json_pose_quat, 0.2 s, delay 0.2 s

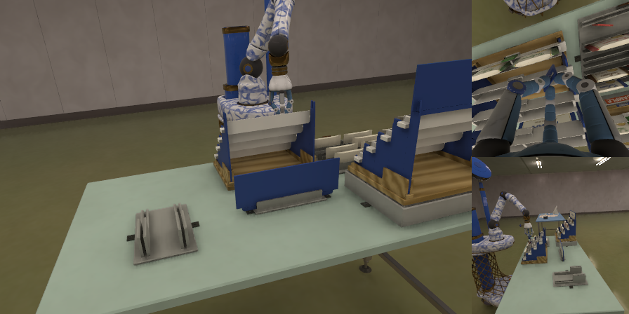R 425 -6 187, 3 2 -100, 74 68 3, 10, tips 0 -9 146, 14 7 148, -13 7 147. Base. Camera 1552 -500 492, -90 24 -36, 28 96 -7
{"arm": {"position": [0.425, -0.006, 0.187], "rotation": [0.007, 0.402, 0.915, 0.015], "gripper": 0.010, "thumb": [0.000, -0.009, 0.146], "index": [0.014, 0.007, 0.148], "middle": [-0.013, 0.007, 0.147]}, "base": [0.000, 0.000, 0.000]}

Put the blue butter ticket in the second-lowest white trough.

{"arm": {"position": [0.431, -0.083, 0.199], "rotation": [0.017, 0.630, 0.776, 0.018], "gripper": 0.000, "thumb": [0.000, -0.005, 0.143], "index": [0.013, 0.004, 0.147], "middle": [-0.013, 0.004, 0.146]}}
